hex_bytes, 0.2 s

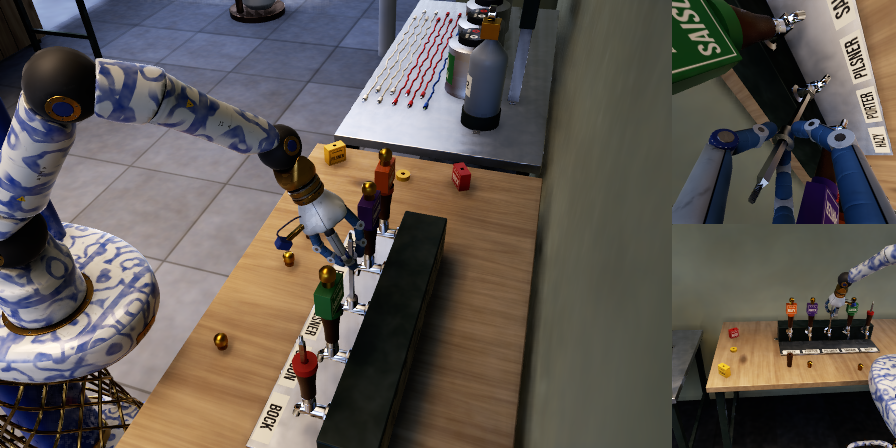R -2 715 725, 44 89 -15, -14 23 96, 21, tips 0 -18 146, 16 9 146, -17 9 147. Base. Camera 941, -3 66 75, 100 4 0

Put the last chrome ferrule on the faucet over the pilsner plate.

87884A8E5883702802E2D8008008007EF7F5807800800800800800800
